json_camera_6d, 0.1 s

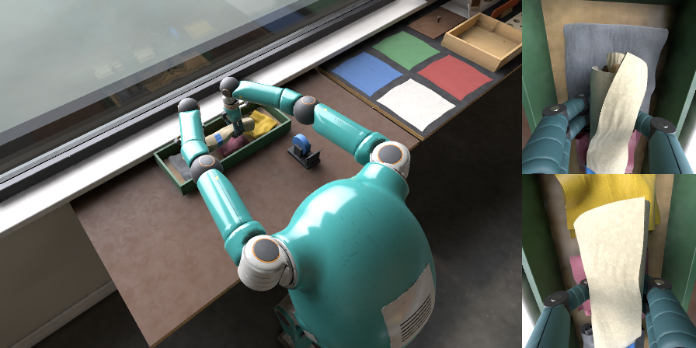R -111 -174 1468, 0 58 81, 61 64 -46, 9, tips 0 -14 144, 12 12 145, -12 13 145. L -243 -87 1406, 1 58 81, -61 -64 46, 15, tips 0 15 144, 12 -17 146, -12 -17 146. Base. Camera 1119, -2 -60 -80
{"right": {"position": [-0.111, -0.174, 1.468], "rotation": [0.789, -0.500, 0.357, 0.614, 0.640, -0.462], "gripper": 0.009, "thumb": [0.000, -0.014, 0.144], "index": [0.012, 0.012, 0.145], "middle": [-0.012, 0.013, 0.145]}, "left": {"position": [-0.243, -0.087, 1.406], "rotation": [-0.794, 0.499, -0.348, -0.608, -0.644, 0.463], "gripper": 0.015, "thumb": [0.000, 0.015, 0.144], "index": [0.012, -0.017, 0.146], "middle": [-0.012, -0.017, 0.146]}, "base": [0.000, 0.000, 0.000]}

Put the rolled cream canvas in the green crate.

{"right": {"position": [-0.111, -0.170, 1.472], "rotation": [0.789, -0.497, 0.360, 0.614, 0.639, -0.464], "gripper": 0.000, "thumb": [0.000, -0.003, 0.140], "index": [0.012, 0.006, 0.143], "middle": [-0.012, 0.006, 0.143]}, "left": {"position": [-0.243, -0.085, 1.409], "rotation": [-0.794, 0.500, -0.347, -0.608, -0.643, 0.466], "gripper": 0.000, "thumb": [0.000, 0.005, 0.140], "index": [0.012, -0.008, 0.143], "middle": [-0.012, -0.007, 0.143]}, "base": [0.000, 0.000, 0.000]}
